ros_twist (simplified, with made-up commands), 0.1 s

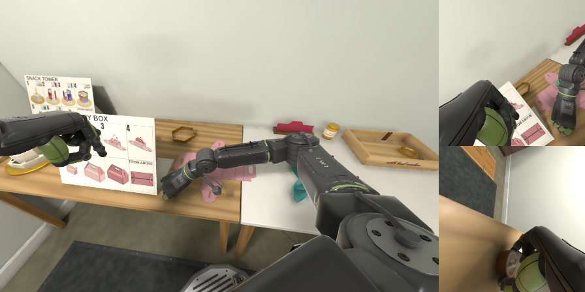R 454 11 18, 53 21 -82, -37 93 0, 28, tips 15 15 124, 15 74 125, 6 43 70, -10 40 62, -21 40 56. L 404 111 318, 20 -19 -96, -77 58 -27, 0, tips 21 -44 80, 18 -48 125, 6 -44 74, -10 -40 66, -22 -39 59. Base. Head -24 43. Camera 98 -33 544, 67 -30 -68, -41 -91 0

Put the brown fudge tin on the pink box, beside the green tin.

right_twist: {linear: {x: 0.010, y: -0.059, z: 0.085}, angular: {x: -0.01, y: 0.00, z: -0.13}}
right_gripper: {position: 0.013}
right_thumb: {thumb_x: 0.000, thumb_y: 0.000, thumb_z: 0.000}
right_index: {index_x: 0.000, index_y: 0.000, index_z: 0.000}
right_middle: {middle_x: 0.000, middle_y: 0.000, middle_z: -0.017}
right_ring: {ring_x: 0.000, ring_y: 0.000, ring_z: -0.016}
right_little: {little_x: 0.000, little_y: 0.000, little_z: -0.017}
left_twist: {linear: {x: 0.000, y: 0.000, z: 0.000}, angular: {x: 0.00, y: 0.00, z: 0.00}}
left_gripper: {position: 0.000}
left_thumb: {thumb_x: 0.000, thumb_y: 0.000, thumb_z: 0.000}
left_index: {index_x: 0.000, index_y: 0.000, index_z: 0.000}
left_middle: {middle_x: 0.000, middle_y: 0.000, middle_z: 0.000}
left_ring: {ring_x: 0.000, ring_y: 0.000, ring_z: 0.000}
left_little: {little_x: 0.000, little_y: 0.000, little_z: 0.000}
cmd_vel: {linear: {x: 0.000, y: 0.000}, angular: {z: 0.00}}
head: {pan: 0.00, tilt: 0.00}
